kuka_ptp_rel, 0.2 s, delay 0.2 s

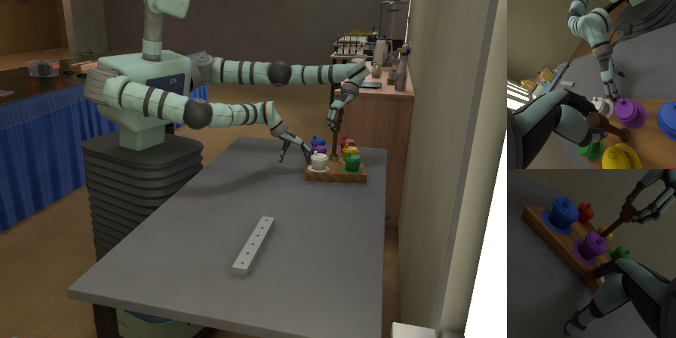R joints 93 -1 -77 61 64 -73 84, 517 223 42, 3 1 -100, 88 47 3, 81, tips 13 -10 103, 18 89 104, 4 90 105. L joints 87 47 -40 24 148 -133 -50, 620 332 163, 0 0 -100, 14 99 0, 24, tips 15 -21 104, 20 -58 105, 5 -58 105. Torso joints 185. Base. Camera 1241 -1113 575, -52 78 -35, 83 56 0

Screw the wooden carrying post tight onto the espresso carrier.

R: PTP_REL {A1 0.01, A2 0.11, A3 -0.02, A4 0.31, A5 -0.03, A6 -0.15, A7 0.23}
L: PTP_REL {A1 -0.77, A2 0.77, A3 0.16, A4 2.01, A5 0.57, A6 0.44, A7 1.67}
L: GRIP(28.4)
L: SET_thumb({thumb_x -0.3, thumb_y 1.3, thumb_z 0.3})
L: SET_index({index_x 0.2, index_y -2.9, index_z 0.4})
L: SET_middle({middle_x 0.2, middle_y -2.5, middle_z -0.6})
